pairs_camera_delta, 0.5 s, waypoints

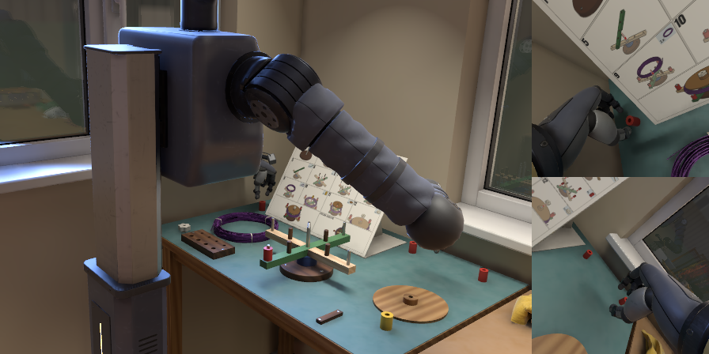R 429 161 1450, 20 88 43, 47 -47 74, 20, tips 15 23 124, 15 72 126, 7 43 74, -10 40 66, -21 39 59. L -10 55 1938, -14 92 37, -67 19 -72, 19, tips 15 -23 125, 15 -71 126, 6 -43 75, -10 -40 66, -21 -39 59. Base. Camera 658, 4 -96 -28

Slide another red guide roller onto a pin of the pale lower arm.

R: position x=+115 y=+34 z=+22 rotation rx=+3.8 ry=+9.8 rz=-0.7 grip=-1 thumb thumb_x=+0 thumb_y=+0 thumb_z=+0 index index_x=+0 index_y=+0 index_z=+0 middle middle_x=-1 middle_y=+0 middle_z=+0 ring ring_x=+0 ring_y=+0 ring_z=+0 little little_x=+0 little_y=+0 little_z=-1 | L: position x=+0 y=+0 z=+0 thumb thumb_x=+0 thumb_y=+0 thumb_z=+0 index index_x=+0 index_y=+0 index_z=+0 middle middle_x=+0 middle_y=+0 middle_z=+0 ring ring_x=+0 ring_y=+0 ring_z=-1 little little_x=+0 little_y=+0 little_z=+0 | base forward=+0 left=+0 turn_left=+0.0
